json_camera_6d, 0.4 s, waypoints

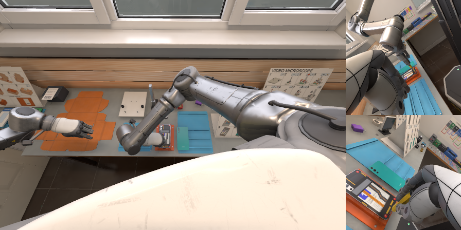R -84 160 742, 6 48 88, 99 -10 -1, 4, tips 17 42 133, 26 62 135, 7 62 134, -11 36 73. L -408 108 625, 30 47 83, -95 15 26, 0, tips 23 -48 87, 19 -50 134, 6 -47 80, -11 -44 71. Base. Head -18 60. Camera 837, 0 -50 -87
{"right": {"position": [-0.084, 0.160, 0.742], "rotation": [-0.086, -0.871, 0.483, 0.995, -0.103, -0.008], "gripper": 0.004, "thumb": [0.017, 0.042, 0.133], "index": [0.026, 0.062, 0.135], "middle": [0.007, 0.062, 0.134], "ring": [-0.011, 0.036, 0.073]}, "left": {"position": [-0.408, 0.108, 0.625], "rotation": [-0.001, 0.868, -0.497, -0.955, 0.147, 0.258], "gripper": 0.000, "thumb": [0.023, -0.048, 0.087], "index": [0.019, -0.050, 0.134], "middle": [0.006, -0.047, 0.080], "ring": [-0.011, -0.044, 0.071]}, "base": [0.000, 0.000, 0.000], "head": [-0.315, 1.046]}

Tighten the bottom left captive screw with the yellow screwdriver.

{"right": {"position": [-0.084, 0.162, 0.746], "rotation": [-0.086, -0.871, 0.483, 0.995, -0.102, -0.007], "gripper": 0.000, "thumb": [0.021, 0.061, 0.125], "index": [0.024, 0.052, 0.131], "middle": [0.006, 0.053, 0.130], "ring": [-0.011, 0.037, 0.072]}, "left": {"position": [-0.408, 0.108, 0.625], "rotation": [-0.006, 0.868, -0.497, -0.954, 0.144, 0.264], "gripper": 0.000, "thumb": [0.023, -0.048, 0.087], "index": [0.018, -0.051, 0.134], "middle": [0.006, -0.047, 0.080], "ring": [-0.011, -0.044, 0.071]}, "base": [0.000, 0.000, 0.000], "head": [-0.313, 1.046]}
